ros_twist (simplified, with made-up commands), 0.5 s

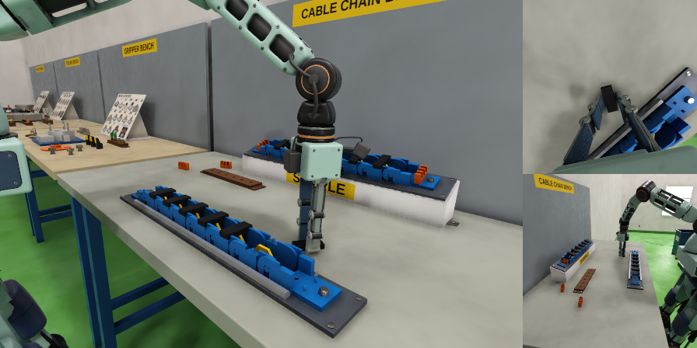R 466 -376 25, 0 0 -100, -54 -84 0, 31. Base. Camera 39 -666 282, 69 68 -26, 70 -71 2

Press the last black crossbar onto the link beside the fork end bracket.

twist: {linear: {x: 0.000, y: 0.000, z: -0.007}, angular: {x: 0.00, y: 0.00, z: 0.00}}
gripper: {position: 0.000}
cmd_vel: {linear: {x: 0.000, y: 0.000}, angular: {z: 0.000}}
